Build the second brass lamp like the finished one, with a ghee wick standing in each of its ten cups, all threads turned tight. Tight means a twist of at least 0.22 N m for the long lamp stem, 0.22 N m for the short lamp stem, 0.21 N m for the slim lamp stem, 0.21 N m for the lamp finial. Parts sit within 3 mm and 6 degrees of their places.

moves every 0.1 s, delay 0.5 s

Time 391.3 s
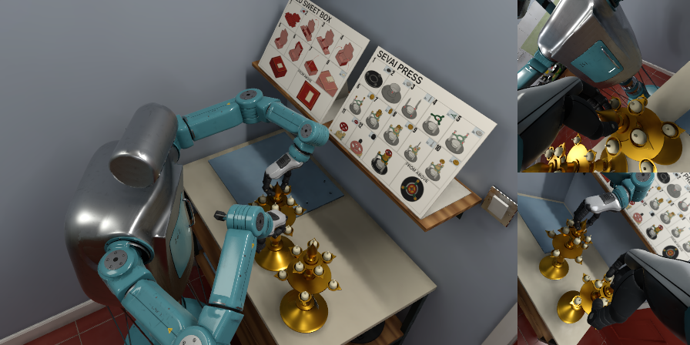C546 R506740417500600500567500575031t515515607i516578607m506543574e469720335 L513755476500600499590501543023t517473624i524435625m507435626e493720537

L499500501500448500500e472492537
L500500500500448500500
L499500500500448500500
L499500500500450500500m500499500e478483516
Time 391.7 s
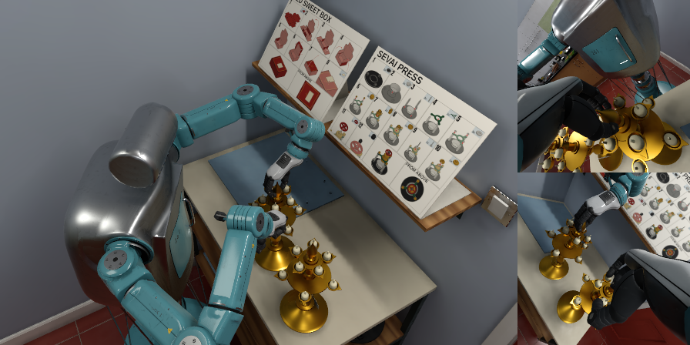C546 R506740416500600500567500575031t515515607i516578607m506543574e469720335 L513755476500600500565500576028t517476625i524433625m507433626e487719548

L500500500499451499500t499500500
L500499500500452499500
L499499500500452500500
L500500500499451500500i500499500e505476484
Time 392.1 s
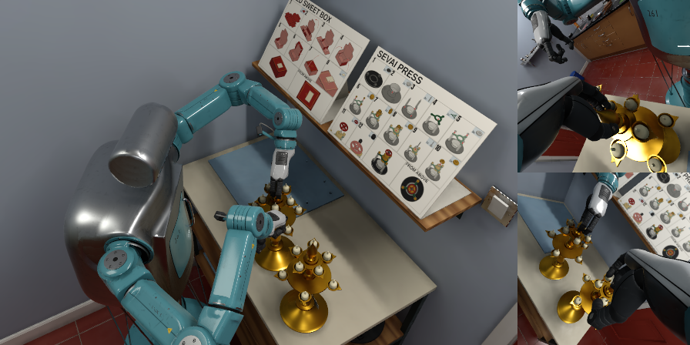C546 R506740417500600500567500575031t515515607i516578607m506543574e469720335 L513755476500600501494499600030t517476625i524431625m507431626e476715561

L501500500499450500500
L501499499500448500500t499499500
L500500499500447500500e519471455
L500500499500448500500
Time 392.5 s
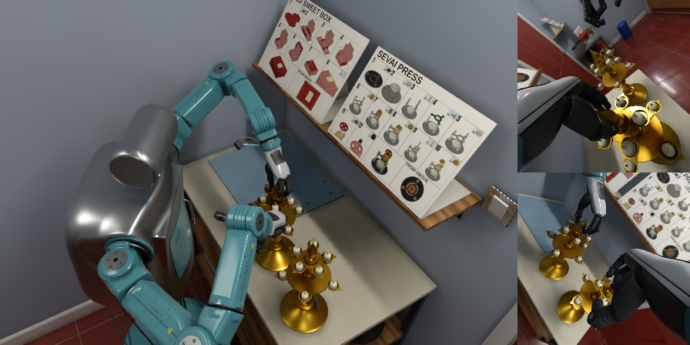C546 R506740417500600500567500575031t515515607i516578607m506543574e469720335 L513755476500600501430499572031t516477625i524431625m507430626e472706562

L500500500501448500500
L500500500501447500500e515486450
L500500500501459500500
L499500499501479500500
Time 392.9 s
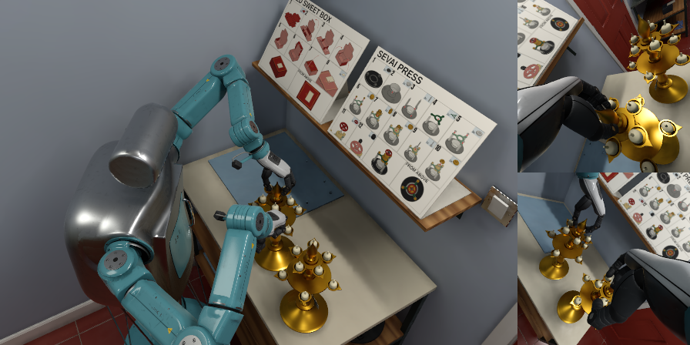C546 R506740417500600500567500575031t515515607i516578607m506543574e469720335 L513755476500600500400500506031t515476625i524430625m507430626e478695548

L499501500500494501500
hold
L500500500
Lt500496500i500502500m500504500
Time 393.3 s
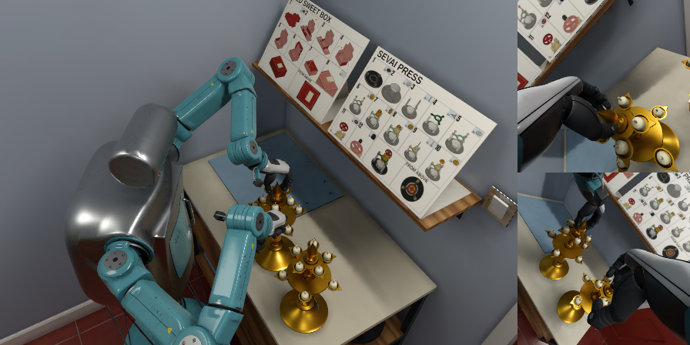C546 R506740417500600500567500575031t515515607i516578607m506543574e469720335 L513755476501600500423500436031t515476625i524430625m507430626e483689529

L500500500500501500500t500494500i500504500m500506500
L500500501500503500500i500504500m500506500
L500500500500506500500t500500499i500505500m499500499
L500500500500511500500t500498499i499500500m499503499
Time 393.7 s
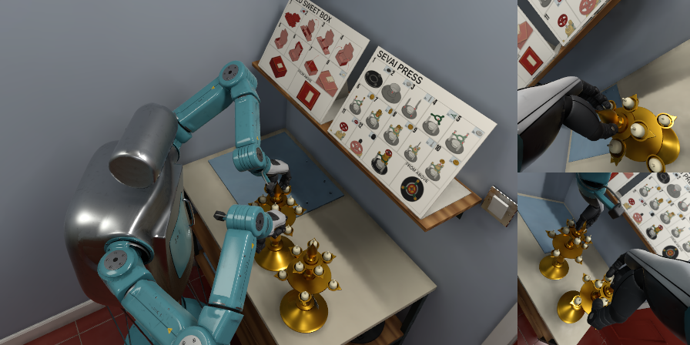C546 R506740417500600500567500575031t515515607i516578607m506543574e469720335 L513755476500600500430500428031t515476625i524430625m507430626e484689528

L500500500500527500500t500492498i499501499m500505498e493503523
L499500500500544500500t500487497i499503499m500507498
L499500500500552500500t500484496i499506498m500508497e484515549
L500500500500553500500
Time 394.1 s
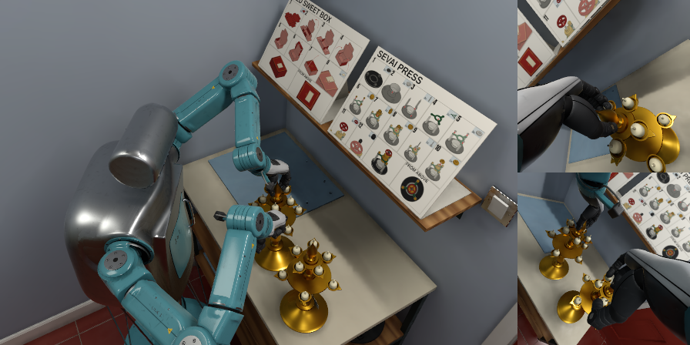C546 R506740417500600500567500575031t515515607i516578607m506543574e469720335 L513755476500600500428500431025t515473625i524433625m507433626e484689529

L500500500500553500500
L500500500499553500500i500505499e481529542
L500500500499551500500
L500500500500549500500
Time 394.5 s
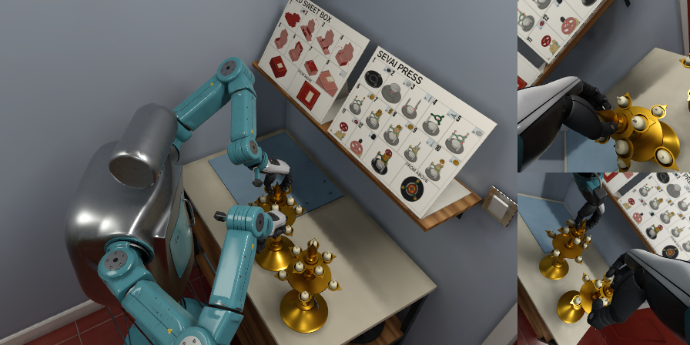C546 R506740417500600500567500575031t515515607i516578607m506543574e469720335 L513755476500600500404500471024t516472624i524434625m506434626e479693543

L501500500500547500500
L501500500500547500500
L501500500500548500500e514523495
L501500499500551500500
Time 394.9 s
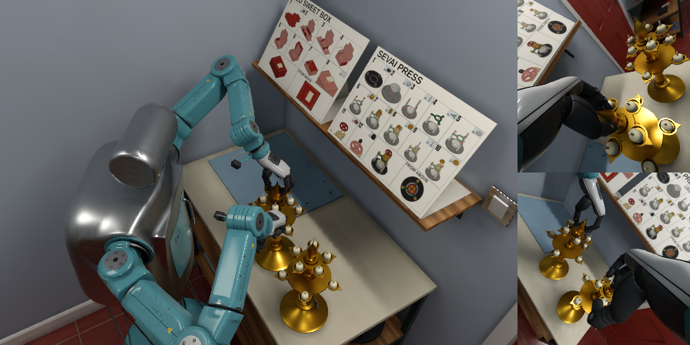C546 R506740417500600500567500575031t515515607i516578607m506543574e469720335 L513755476500600500411500546023t515472624i524434625m506434626e472704560

L501500499500553500500
L500500499500554500500
L500500499500555500500e529507465
L500500499500555500500t498486496
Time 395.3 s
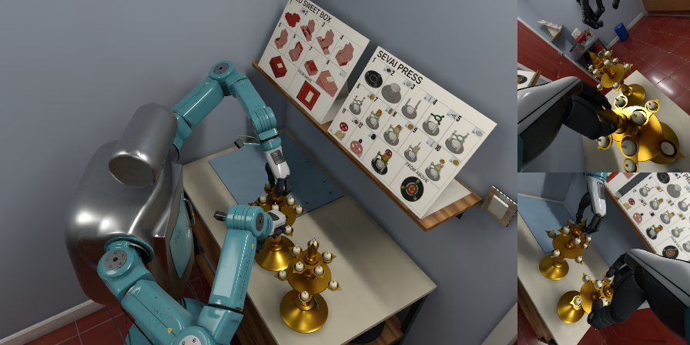C546 R506740417500600500567500575031t515515607i516578607m506543574e469720335 L513755477500600500461500592023t516472624i524435625m506434626e474714563

L500500498501554500500e527498454
L499500498501554500500e522494454
L499500498501545499500
L499500498502525500500
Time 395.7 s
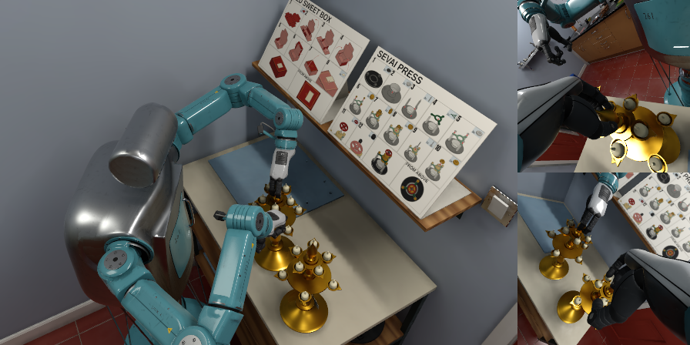C546 R506740417500600500567500575031t515515607i516578607m506543574e469720335 L513755477500600500536500593023t516472624i524435625m506434625e485720552

L499500499502508500500
hold
hold
L500500499500500500500
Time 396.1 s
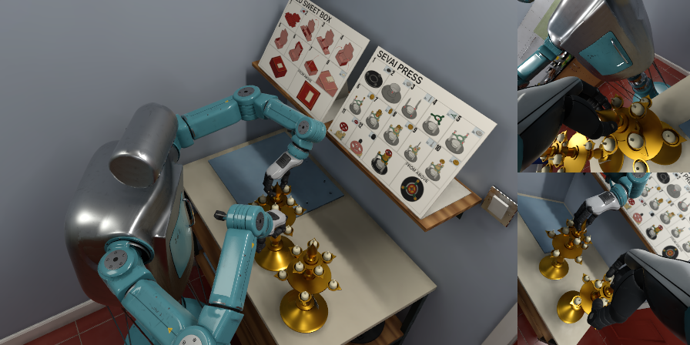C546 R506740417500600500567500575031t515515607i516578607m506543574e469720335 L513755477500600498591501542023t516472624i524435625m506434625e494719535

hold
hold
hold
L499500499502498500500t497487497m500506498
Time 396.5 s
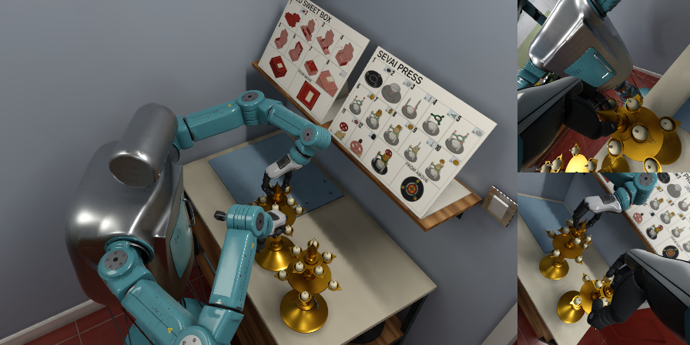C546 R506740417500600500567500575031t515515607i516578607m506543574e469720335 L513755477500600499596501529023t516472624i524435625m506434625e494719533

L499500499502492499500t499494499i500502500m500503500
L499500499502474499500t501500500i500499500m500499500
L500500499501457500500t501501500e484499535
L500500500500448500500t501501500i500498500m500498500
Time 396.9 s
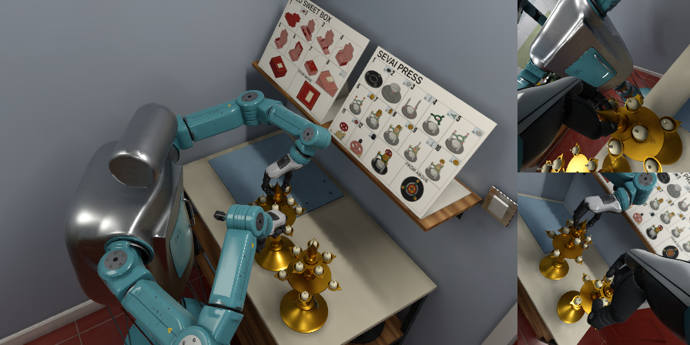C546 R506740417500600500567500575031t515515607i516578607m506543574e469720335 L513755477499600498595501530023t516472624i524435625m506434625e494719533

L499500501500446500500t501502500i500498500m500497500e473495543
L499500501500445500500i500498500
L499500500500446500500
L499500500499447501500t500501500e472488527
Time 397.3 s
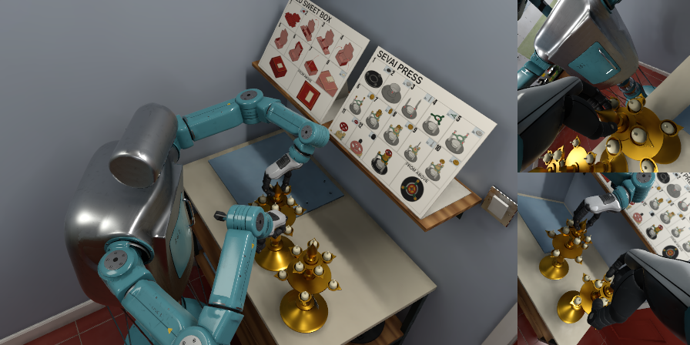C546 R506740416500600500567500575031t515515607i516578607m506543574e469721335 L513755476501600500585500553026t515474625i525434625m507433626e491719541

L500500500499448500500t499500500
L499500500500450500500i499500500
L499499500500452500500
L500500500500453500500
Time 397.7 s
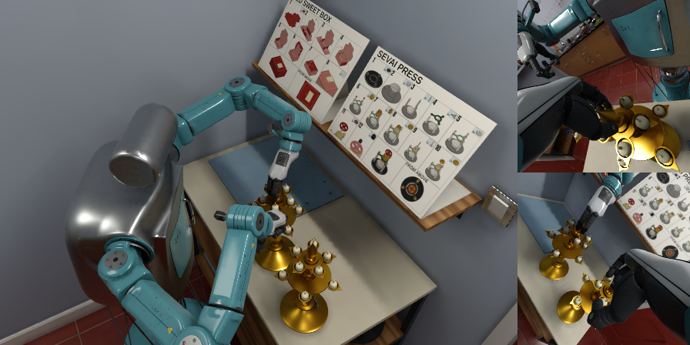C546 R506740417500600500567500575031t515515607i516578607m506543574e469720335 L513755476501600501521499598030t516476625i524431625m507431626e479717558

L500500500499452500500e502476487
L500500499499450500500
L500499499500447500500
L500500499500446500500
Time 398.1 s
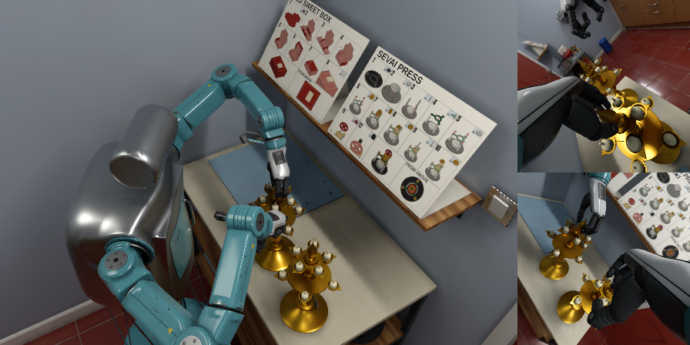C546 R506740417500600500567500575031t515515607i516578607m506543574e469721335 L513755477500600501449499586031t516476625i524431625m507430626e471710563

L501500500501446499500e519472450
L501500500501445500500
L500500500501445500500
L499500500500455500500e511490459
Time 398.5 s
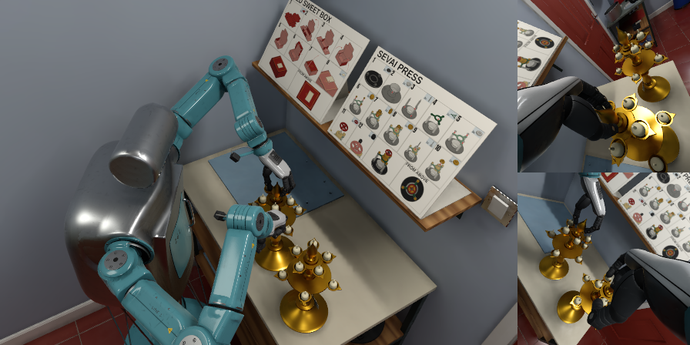C546 R506740417500600500567500575031t515515607i516578607m506543574e469720335 L513755477499600500405499532031t515476625i524431625m507430626e475699554

L499500500500476500500
L499500500
hold
hold
